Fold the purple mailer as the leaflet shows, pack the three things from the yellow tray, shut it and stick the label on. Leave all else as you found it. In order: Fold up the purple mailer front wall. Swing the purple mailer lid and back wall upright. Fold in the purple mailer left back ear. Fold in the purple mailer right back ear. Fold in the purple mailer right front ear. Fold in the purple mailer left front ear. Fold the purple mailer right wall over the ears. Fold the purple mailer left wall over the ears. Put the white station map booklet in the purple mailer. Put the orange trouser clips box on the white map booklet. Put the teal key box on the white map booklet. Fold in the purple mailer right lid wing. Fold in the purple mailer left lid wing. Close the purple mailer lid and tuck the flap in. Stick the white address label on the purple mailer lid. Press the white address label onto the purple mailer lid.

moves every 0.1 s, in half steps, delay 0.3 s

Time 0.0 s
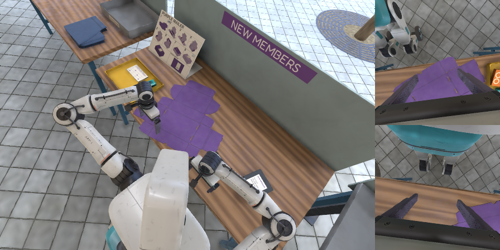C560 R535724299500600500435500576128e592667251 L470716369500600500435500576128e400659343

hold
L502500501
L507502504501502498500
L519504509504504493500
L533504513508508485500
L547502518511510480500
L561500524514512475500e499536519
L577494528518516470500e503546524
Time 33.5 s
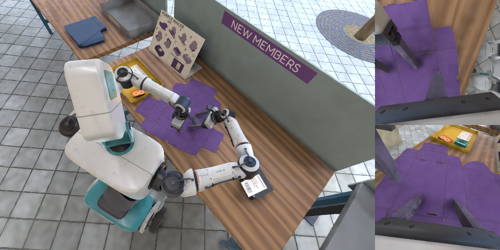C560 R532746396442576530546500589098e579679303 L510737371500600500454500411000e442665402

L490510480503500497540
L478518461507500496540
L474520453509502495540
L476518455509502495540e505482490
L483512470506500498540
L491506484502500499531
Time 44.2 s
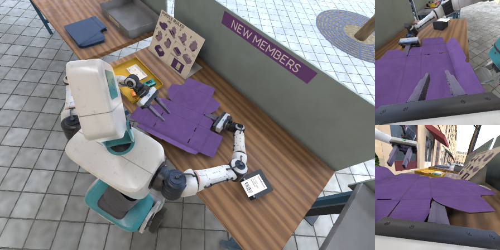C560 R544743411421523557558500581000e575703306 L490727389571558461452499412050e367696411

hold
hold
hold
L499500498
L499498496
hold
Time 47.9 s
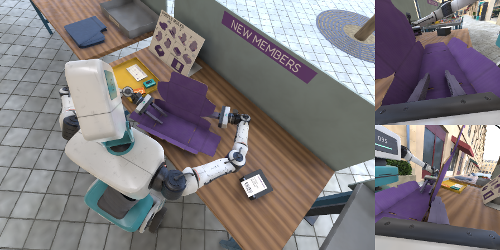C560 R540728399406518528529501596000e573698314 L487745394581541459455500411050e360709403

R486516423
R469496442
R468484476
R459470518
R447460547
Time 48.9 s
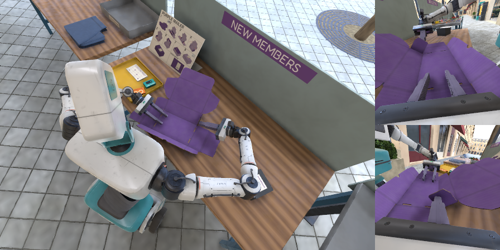C560 R538734387418538542546500589000e581691286 L487745394581542459455500411050e360709403

R546486466
R574484441
R576498438
R547504461
R518502489
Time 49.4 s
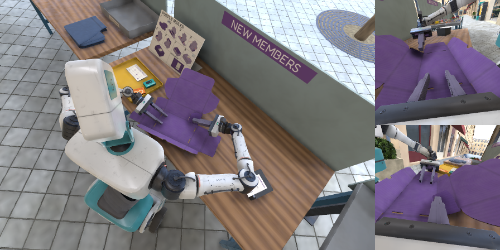C560 R533736390418537542546500589000e580692290 L487745394581542459455500411050e360709403

hold
hold
hold
hold
R501504504
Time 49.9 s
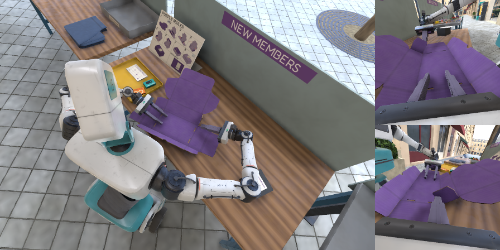C560 R543736381418537543546500589000e581691283 L487745394581542459455500411050e360709403

R502504506
hold
hold
hold
R507510452496498495500
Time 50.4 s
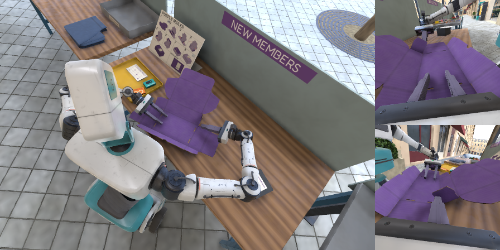C560 R543736382418537543546500589000e581691283 L487745394581542459455500411050e360709403

R513516402493498490500
R516518383495498489500
R514518385495496489500
R514518385492496488500
R511516388492496488500
R493512404
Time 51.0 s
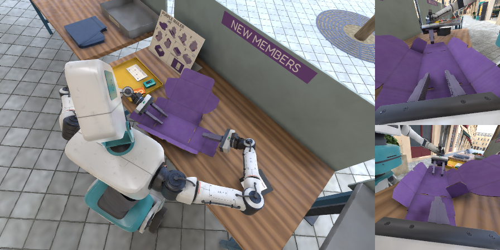C560 R545739365420544541545499589000e579688268 L487745394581542459455500411050e360709403

R476506424
R470502432e469484442
R464500440e468486447
R436500479502498508500e483496472
R415500523507498517500
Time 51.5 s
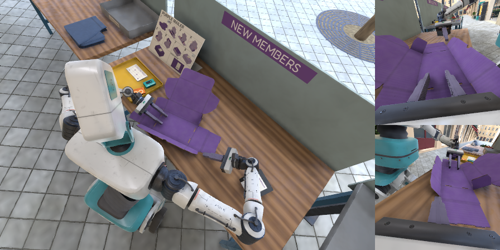C560 R545742337423552537543499590000e571681246 L487745394581542459455500411050e360709403

R445502556507498517500
R492502571504500513500
R520502575503500512500
R527500571504500507500
R519492559
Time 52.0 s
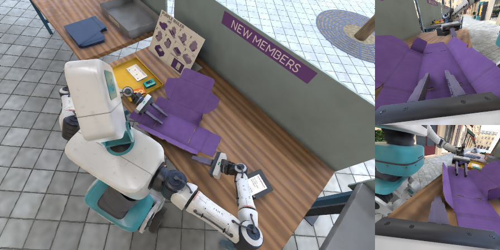C560 R529742335418543538542499591000e569681243 L487745394581542459455500411050e360709403

R504484549
R471472542500502500500
R442462538
R426476532
R424498531
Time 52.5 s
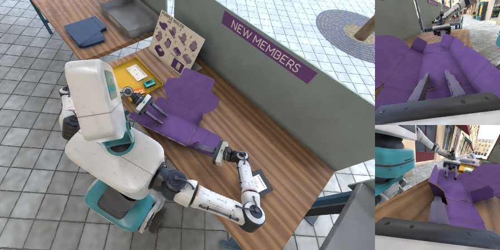C560 R533740352416538539542500591000e577685258 L487745394581542459455500411050e360709403

R424518518
R435526504
R493510496
R558488491
R596488485
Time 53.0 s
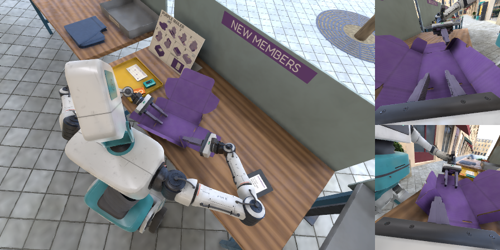C560 R514736360416538539542500591000e578687263 L487745394581542459455500411050e360709403

R599496483499500502540
R588486508499500504540
R569466538499500511540e513498538
R537440562495502524540e515502558
R511424572494504537540
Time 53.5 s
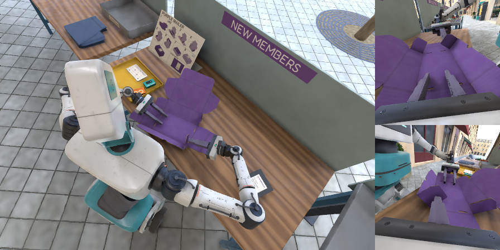C560 R527736356416537540543500590000e577686259 L487745394581542459455500411050e360709403

R499424575493504542540
R496432578493504540540
R490470586495502526540
R487510585499502511540
R491518555501502502540
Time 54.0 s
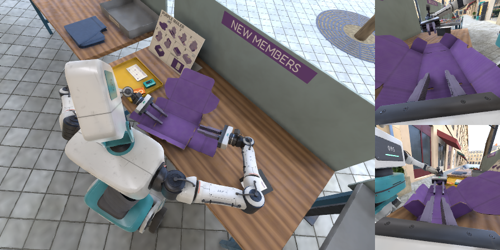C560 R536719371410517540543514589031e580688274 L487745394581542459455500411050e360709403

R497508520500502500538
hold
hold
hold
hold
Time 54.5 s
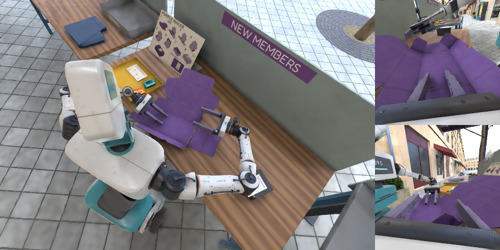C560 R534717387409506541541521589128e580692289 L487745394581542459455500411050e360709403

R499524498
R497540490
R488526474
R482504461e503488462
R482496459
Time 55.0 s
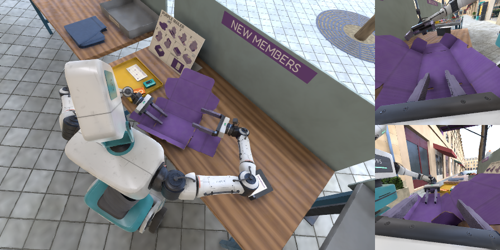C560 R534720387409507541542521588128e580693289 L487745394581542459455500411050e360709403

R482500461
R483504463
R483508463
R484514465
R486518467
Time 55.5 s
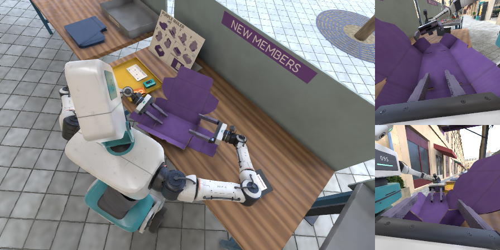C560 R529721376409506542542520588128e580691280 L487745394581542459455500411050e360709403

R488520474499498498500
R494522485
R498524492505500496500
R499528498511500495483
R505524509505500496500
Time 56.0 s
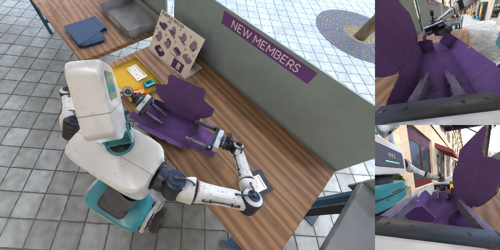C560 R525723368409507541542519589128e580690271 L487745394581542459455500411050e360709403

R510520520498500499460
R514522527
R512526526495500497460
R510528520503500495480
R506526515508500493492 L490532501505500509460
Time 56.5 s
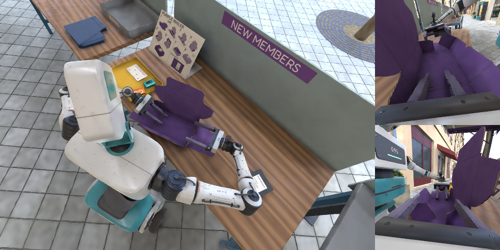C560 R525725368409505542542511590113e580692272 L487745394581542459455500411050e360709403

R506528515512500490500 L470508517505498509460
R505528511512500490500 L447484534503494510460
R504528507504502493500 L428478546502496506460
L416486554503500503479
L416496562
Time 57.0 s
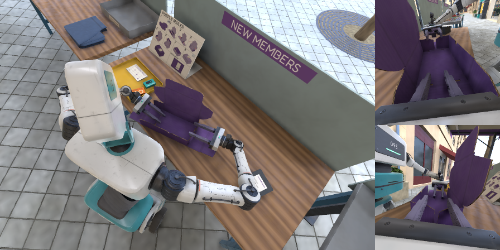C560 R527727372409505541542501591063e580694276 L482745396581544460456500410032e358707403

L427498571501500504500
L451500587503500510500
L478502602505500511500e536498531
L512502605
L542502594
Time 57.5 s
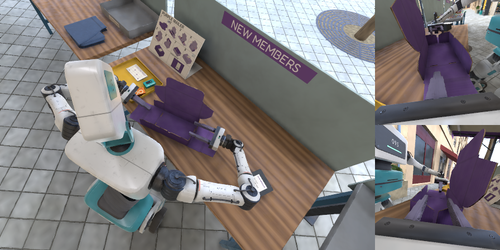C560 R527727373409505542542499591063e580694276 L461741413580548463457500410000e346700396

L577504542497500497500
L594504485496500493500
L557504438498498494500
L505502411
L483500413
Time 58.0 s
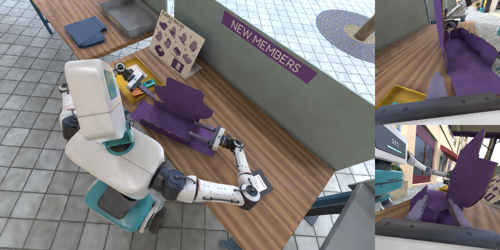C560 R527727373409505542542499591063e580694276 L471741432579549462456500410000e362703406

L491500426498500499500
L519500430493502490500
L547500434491502482500e505522494
L566500449494502485500e528526509
L576500467e546522522
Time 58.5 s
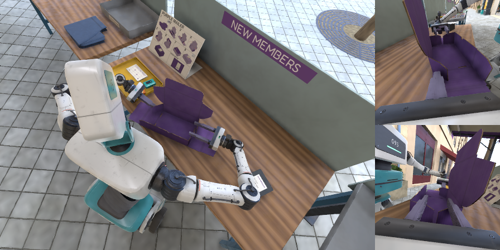C560 R527727373409505542542499591063e580694276 L474741411581546463458500409000e354703401

L582502489e563518530
L573504508
L511502509
L442500507501498502500
L406500519502498508500
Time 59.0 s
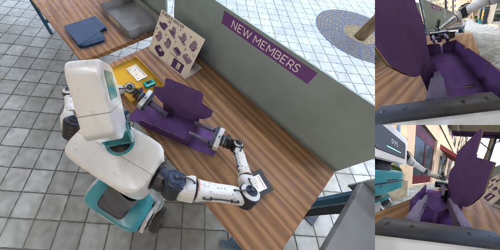C560 R527727373409505542542499591063e580694276 L492741402584537460457500410000e363709405

L408502529506500513500
L445502520505500511500
L481502508
hold
hold
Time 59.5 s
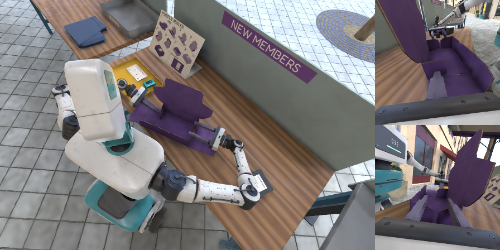C560 R527727373409505542542499591063e580694276 L476741406582544462458501409000e355705401

hold
hold
L503502503
L504504505
hold
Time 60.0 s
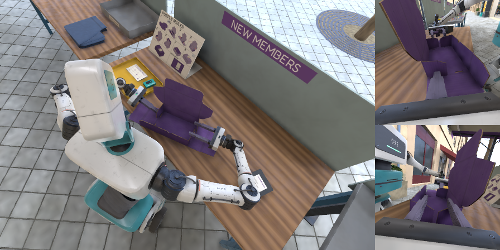C560 R527727373409505542542499591063e580694276 L475741406581545462457500409000e353703401

hold
hold
L461502480501500504500
L419502459502498506500
L404502449502498506500
L404504449502500506500
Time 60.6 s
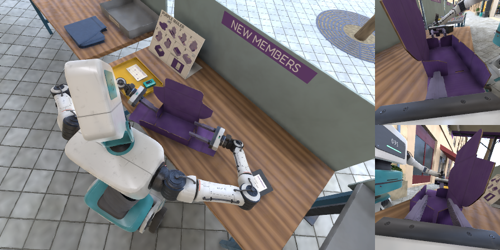C560 R527727373409505542542499591063e580694276 L476741407581545462457500410000e354704401

L406504450502500506500
L410502447502500506500
L427500430501500504500
L458500414498500501500
L521502423492502488500
